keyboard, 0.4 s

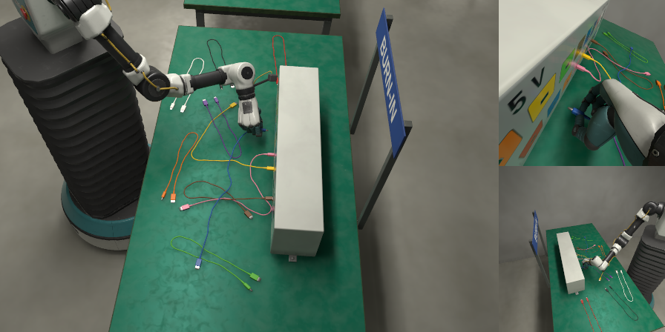R 80 1309 1067, 32 95 -2, -6 0 -100, 1, tips 19 34 107, 19 54 109, 6 46 63, -11 43 55, -22 41 51. Base. Camera 1344, 3 82 57, 100 -3 0

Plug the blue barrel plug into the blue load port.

> d20 f2 w2 l1 x1
